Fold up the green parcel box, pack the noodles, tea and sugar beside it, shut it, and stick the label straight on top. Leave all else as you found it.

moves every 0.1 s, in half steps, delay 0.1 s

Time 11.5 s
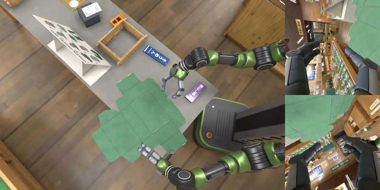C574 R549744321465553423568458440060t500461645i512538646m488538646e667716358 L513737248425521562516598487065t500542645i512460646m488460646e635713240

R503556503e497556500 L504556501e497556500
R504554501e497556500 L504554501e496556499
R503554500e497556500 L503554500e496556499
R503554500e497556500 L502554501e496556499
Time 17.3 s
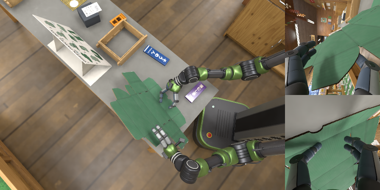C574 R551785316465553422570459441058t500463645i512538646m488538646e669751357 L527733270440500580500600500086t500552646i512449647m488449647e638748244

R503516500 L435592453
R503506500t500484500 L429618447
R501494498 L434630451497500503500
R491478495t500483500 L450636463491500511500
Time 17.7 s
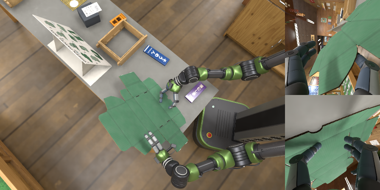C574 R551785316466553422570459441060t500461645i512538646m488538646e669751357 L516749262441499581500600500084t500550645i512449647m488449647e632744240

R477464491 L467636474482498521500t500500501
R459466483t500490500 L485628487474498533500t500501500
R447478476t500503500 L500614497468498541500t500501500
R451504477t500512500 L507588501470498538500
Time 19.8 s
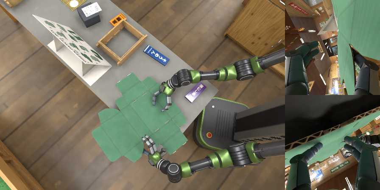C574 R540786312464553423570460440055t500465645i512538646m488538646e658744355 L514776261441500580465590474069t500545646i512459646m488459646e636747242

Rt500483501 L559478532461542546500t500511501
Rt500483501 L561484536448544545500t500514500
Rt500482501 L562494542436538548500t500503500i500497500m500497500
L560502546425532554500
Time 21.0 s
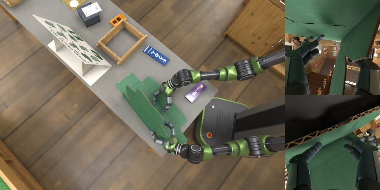C574 R540785312464553423570460441057t500463645i512538646m488538646e658744355 L540777279453541578414499449072t500546645i512456647m488456647e667759252

Rt500477500 L518510507498514499500
L493490481511538475500
L471476457518556457500t500496500
Rt500477499 L451466434518562442500t500498500
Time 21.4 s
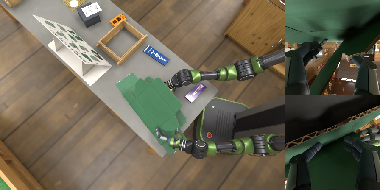C574 R541785312464552423570460441058t500462646i512538646m488538646e658744355 L544779281458542580411495456067t500541646i512456647m488456647e665758252

Rt500477499 L442464417517558433500
L452466402512546431500t500501500
Rt500476499 L474472391506536434500t500502499
L508480383500522450500t500503499
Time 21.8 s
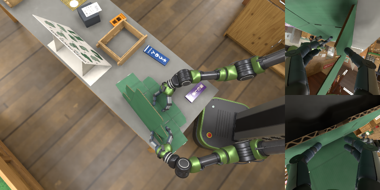C574 R541785312464553423570460441058t500463645i512538646m488538646e658744355 L537775269497542591406529484068t500541646i512456647m488456647e635747241

Rt500475499 L536486381498514469500
L551492391497506485500t500502500
Rt500474499 L552494408t500502500
L539496436
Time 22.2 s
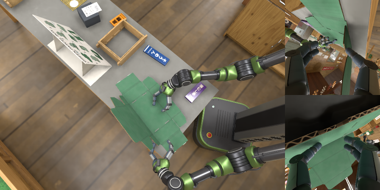C574 R541785312464553423570460441058t500462645i512538646m488538646e658744355 L541772253511541591411545491070t500544645i512456647m488456647e631742235

L525498461
hold
Rt500474498
hold
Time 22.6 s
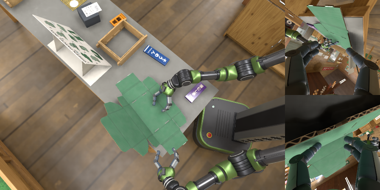C574 R541785312464553423570460441059t500462645i512538646m488538646e658744355 L546772244512541590411545491072t500545645i512456647m488456647e633743232

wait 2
Rt500474499
hold
L496504502
L493504502
hold
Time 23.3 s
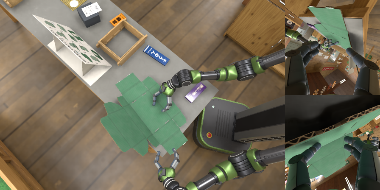C574 R541785312464552423570460441060t500461645i512538646m488538646e658744355 L546772244512541590411545491072t500545645i512456647m488456647e633743231

hold
hold
hold
R502516501 L499486502
R503504500 L499468502
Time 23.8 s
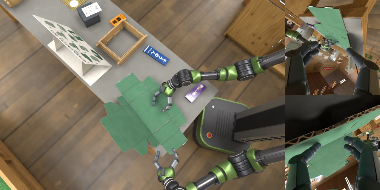C574 R541785311464552423570460441060t500460645i512538646m488538646e658744355 L546772244512541590411545491072t500545645i512456647m488456647e633743231

R504482501 L499450502
R510460501 L500442503
R529436496t500484498 L500452503
R553416490t500494499 L503466503
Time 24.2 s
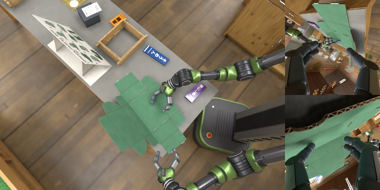C574 R541782311466553423569459441080t500440645i512538646m488538646e658744355 L545766244512541590411546491072t500545645i512456647m488456647e633743231

R575410483t500516501
R585422480t500522501
R568444485t500519500
R546466489t500510500
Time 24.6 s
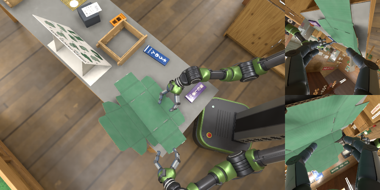C574 R551769309466553423569458441067t500454646i512538646m488538646e665749354 L545762244512541590411545491072t500545645i512456647m488456647e632743231

R524482494
R511492499t500502500
hold
L504498501
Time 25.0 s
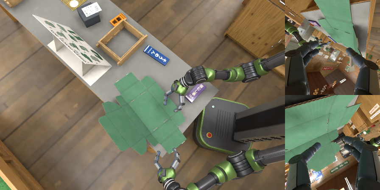C574 R555766308466553422569458441060t500460646i512538646m488538646e669750354 L545763244512541590411546491072t500545645i512456647m488456647e632743231

hold
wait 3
L504498501
R502500501 L507496501
hold
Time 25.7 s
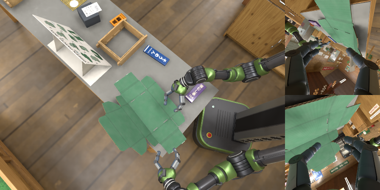C574 R555767308467553422569458441060t500461645i512538646m488538646e669750354 L546762244512541590411546491072t500545645i512456647m488456647e633743231

hold
hold
hold
B500497500
B499492502
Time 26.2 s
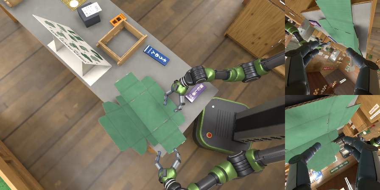C574 R555767308467553422569458441060t500461645i512538646m488538646e669750354 L546762244512541590411546491072t500545645i512456647m488456647e633743231

B498485504
B497477506
B496469507
B496462509
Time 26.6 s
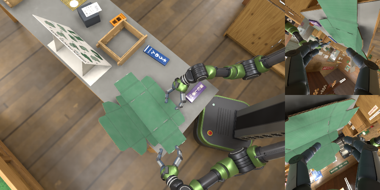C574 R558767312467553422570458442060t500461645i512538646m488538646e671751359 L549762248511541591412546490072t500545645i512456647m488456647e636743236

B495456510
B494451512
B493446513
B494440514
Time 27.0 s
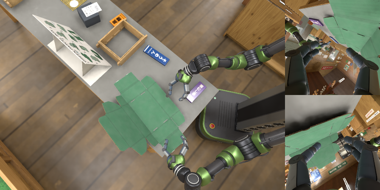C574 R565767327470553421572458445060t500461645i512538646m488538646e677751379 L559762263508541591412546487072t500545645i512456647m488456647e647743255

B493436515
R502498504 B493432517
B492430517
B492427517
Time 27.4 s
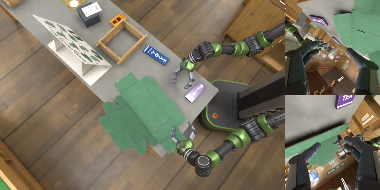C574 R574767347474553419574458448060t500461645i512538646m488538646e683750404 L571762283503541591413546483072t500545645i512456647m488456647e659743278

B492426518
B492425518
B492426518
B492426517
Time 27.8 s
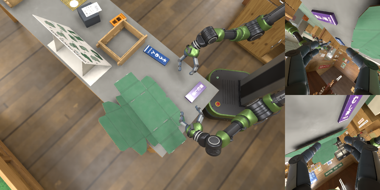C574 R583767369478553418577458452060t500461645i512538646m488538646e689750431 L583762305499541591414546478072t500545645i512456647m488456647e671743304

B492428517
B492430517
B493434516
B493438515
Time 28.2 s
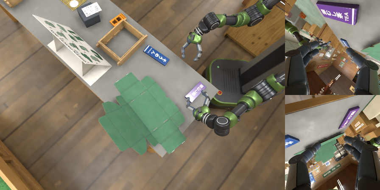C574 R590767390482553417579458456060t500461645i512538646m488538646e692750458 L593762326494541591415546474072t500545645i512456647m488456647e681743330

B493443514
B494447513
B495453511
B495459510
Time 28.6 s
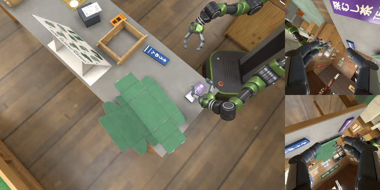C574 R594767405485553417581458459060t500461645i512538646m488538646e694750474 L600762341491541591416546471072t500545645i512456647m488456647e687743346

B496466508
B497473507
B498480505
B498487503
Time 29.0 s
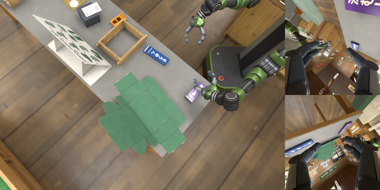C574 R597767415487553416582458461060t500461645i512538646m488538646e695750489 L604762352489541590417545469072t500545645i512456647m488456647e692743361

hold
B503499502
B508498506
B514496512
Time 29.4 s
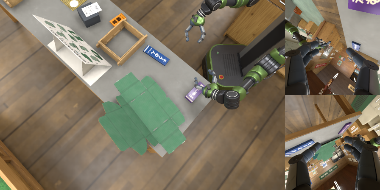C574 R597766416488553416582458461060t500461645i512538646m488538646e695750490 L605762352488541590417545469072t500545645i512456647m488456647e692743362

B519493517
L499496507500500500500 B525491521
B531489525
B536489529
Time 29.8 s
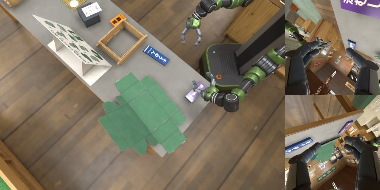C574 R589767410493553416584458466060t500461645i512538646m488538646e682750490 L600762347483541590419546464072t500545645i512456647m488456647e686743362

B540488533
B544487537
B549485540
B553484543
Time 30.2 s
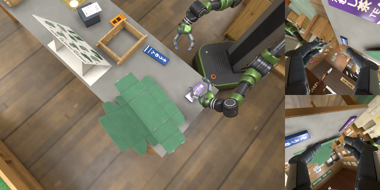C574 R578767399500553415587458474060t500461645i512538646m488538646e666750488 L595762337475541588422546457072t500545645i512456647m488456647e680743361

L500498503 B555483545
B558483548
B560482549
B562482551
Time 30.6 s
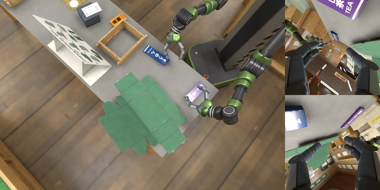C574 R562767383512553416589458486060t500461645i512538646m488538646e639750483 L587762324463541584429546446072t500545645i512456647m488456647e670743358

B563482552
B564482552
B563481552
B562481551
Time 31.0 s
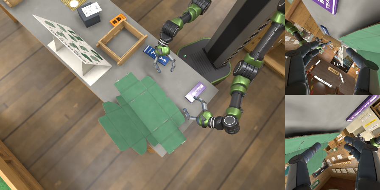C574 R547767359526553419591458501060t500461645i512538646m488538646e602750469 L581762305450541576439546435072t500545645i512456647m488456647e656743352

B561482551
B560483549
B558483547
B555483545
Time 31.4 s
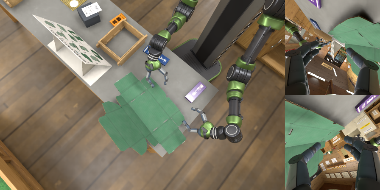C574 R537767337537553424589458514060t500461645i512538646m488538646e576750453 L579762288439541568449546427072t500545645i512456647m488456647e646743346

B551484543
B548486540
B544487536
B539488532
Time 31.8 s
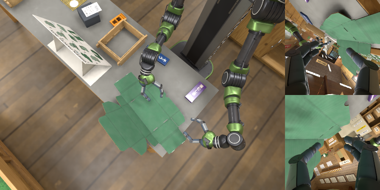C574 R532767320545553428587458523060t500461645i512538646m488538646e561750442 L579762276432541561457546422072t500545645i512456647m488456647e640743341

B534489528
B529490524
B524492520
B518494515
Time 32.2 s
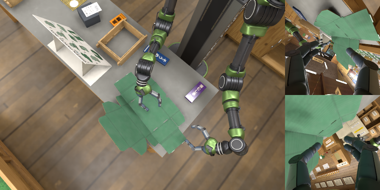C574 R529767306551553432585458531060t500461645i512538646m488538646e545751428 L579762266427541555464546419072t500545645i512456647m488456647e634743335

B513496510
B507498506
hold
hold
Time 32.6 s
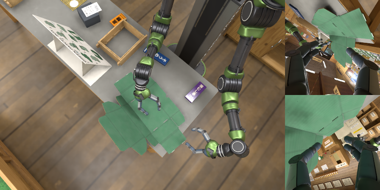C574 R528767302552553433584458533060t500461645i512538646m488538646e542751425 L580762264426541554465546418072t500545645i512456647m488456647e633743334

hold
hold
hold
hold
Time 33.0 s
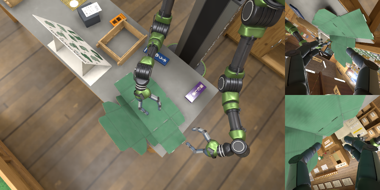C574 R529767302552553433585458532060t500461645i512538646m488538646e542750425 L580762264426541554465546418072t500545645i512456647m488456647e633743334

hold
hold
R505498510501502511500t500504500i500496500m500496500 L484502513510496495500t500495500i500504500m500504500
R510500519502502525500t500512500i500488500m500488500 L463508521524494487500t500487500i500512500m500512500
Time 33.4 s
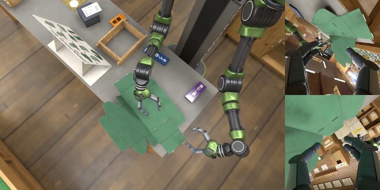C574 R529767303552554433585458532059t500461645i512537646m488537646e542751425 L580762264426541554466546418070t500544645i512457647m488457647e633743334

R523502541504504551500t500512500i500488500m500488500 L425520539548486475500i500512500m500512500
R534504565507504575500t500512500i500488500m500488500 L394528554567478465500t500492499i500506499m500506499
R547504593511502598500t500508498i500494499m500494499 L368534569580470452500t500498500i500502500m500502500
R557506615513500614500t500503500i500498500m500498500 L354538575586464442500t500492499i500507499m500507499
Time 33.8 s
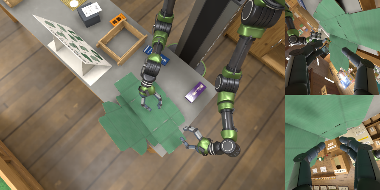C574 R531768308535567434593481530034t500474646i512525647m488525647e547753429 L569765269427536558478569431049t500533645i512467646m488467646e629743334

R565510627514498622500t500508498i500494499m500494499 L348540580584458432500t500481495i500515497m500515497
R567516631516498626500t500518494i500486496m500486496 L345540580579454426500t500496500i500504500m500504500
R565526627520500627500t500504499i500497499m500497499 L348538580572452422500t500507502i500496501m500496501
R562532616522502622500t500494502i500503501m500503501 L353536577562452421500
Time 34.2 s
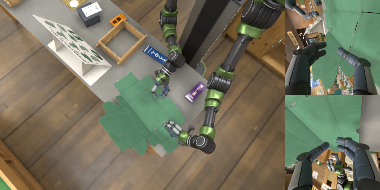C574 R540771327487580441587538532012t500487642i512516644m488516644e556758446 L545772281427535558518593468030t500523643i512475645m488475645e617741335

R551532594520504606500t500489504 L365532569552456423500
R540530571517506585500 L383530560541462430500
R525522545512506557500i500502501m500502501 L410522547531470445500
R513514524507504532500 L440514533520480462500
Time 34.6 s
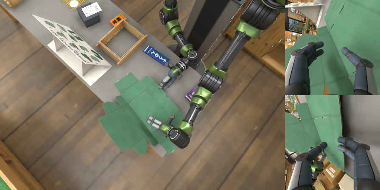C574 R547776342442564450553576536027t500477645i512521646m488521646e558760457 L523778292431549553560580505046t500532646i512469646m488469646e600733334

L468506520
L485502511503494490500
hold
hold
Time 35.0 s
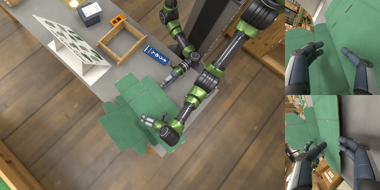C574 R547777343437561452549579537028t500477645i512522647m488522647e559760457 L519779294433553552567573511046t500532646i512469646m488469646e596731333

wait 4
L502496501
hold
hold
L500504503
L500512503
R500500503 L500524506
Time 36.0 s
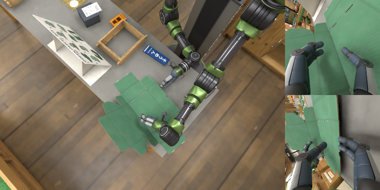C574 R547777343438561452549579537028t500477645i512522647m488522647e559760457 L519779294433553552567573511046t500532646i512469646m488469646e596731333

R499506502 L500532506
R496518502 L500534506
R492530501 L500530503
R484536494 L500520503
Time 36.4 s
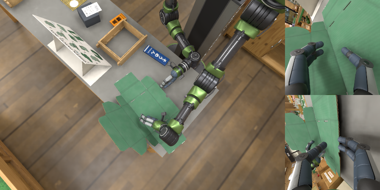C574 R547778343438561452549579537028t500477645i512522647m488522647e559760457 L519783295433553552567573511046t500532646i512469646m488469646e596731333

R473536485
R463518476 L499514502t500506501
R457496471 Lt500509501
R455468467 Lt500511502
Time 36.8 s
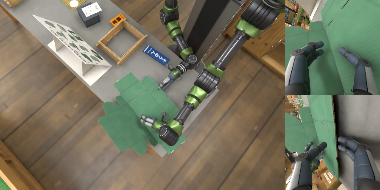C574 R544783342437561452549579537028t500477645i512522647m488522647e559760456 L520785295433553552567573512039t500525644i512469646m488469646e596730332

R452450464 Lt500513502
R446446459 Lt500514503
R440450454503500497500m500498499 Lt500516503
R432466447508500491500i500497499m500496499 Lt500518503
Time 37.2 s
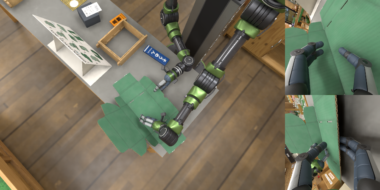C574 R536777336438562452549579537031t500477645i512524647m488525647e559759452 L519785294433553551567574511038t500524644i512469646m488469646e595730332

R429482445513500482500i500496499 Lt500520503
R429500447521500473500m500494499 Lt500521503
R435510453524500468500i500496499 Lt500522502
R450514466523500470500m500494499 Lt500523502
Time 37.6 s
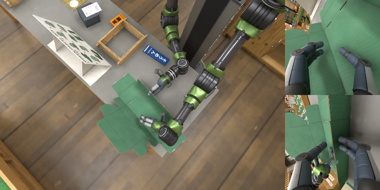C574 R526774328444571457557570543029t500477645i512522646m488524647e558758443 L518784294433553551566574511039t500526645i512469646m488469646e595730332

R468510478522500471500 L505512507t500524502
R488506495521498466500i500500501 Lt500525502
R505502507523498454500i500501501m500493499 Lt500526501
R519502521520494436500 Lt500527501
